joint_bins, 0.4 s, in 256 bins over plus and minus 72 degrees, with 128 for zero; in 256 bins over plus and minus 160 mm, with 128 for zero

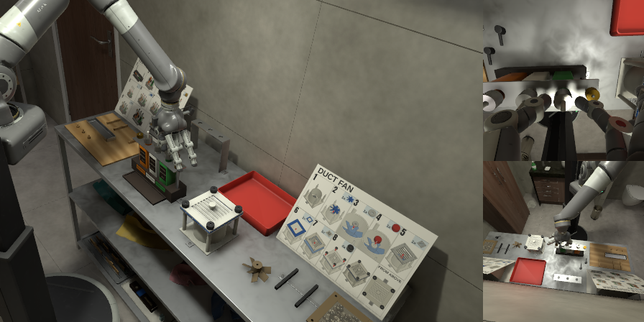R joints 18 50 -48 112 42 51 21, 338 -416 188, 0 0 -100, -69 -73 0, 38, tips 0 -32 176, 30 116 164, 0 29 178, -30 118 162. Torso joints 938. Base. Camera -779 -708 978, 82 2 -57, 11 -99 13

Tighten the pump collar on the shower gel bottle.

143 118 148 128 110 115 66 63 128 128 128 128 130 126 128 128 128 128 130 127 128 128 128 128
